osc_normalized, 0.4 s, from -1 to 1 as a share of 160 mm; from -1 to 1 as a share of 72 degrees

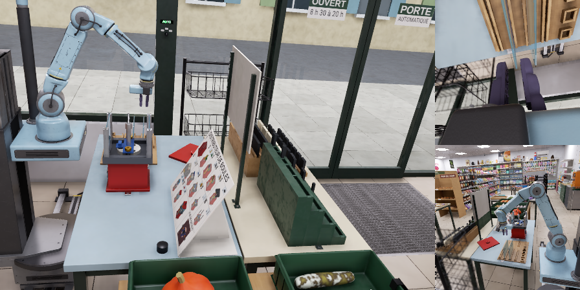R 484 -9 1013, -4 -1 -100, -100 3 4, 16. Base. Camera 423 -1762 1625, 22 88 -42, 98 -20 9

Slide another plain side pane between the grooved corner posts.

[-0.004, 0.068, -0.347, 0.000, 0.000, 0.000, 0.56, 0.000, 0.000, 0.000]
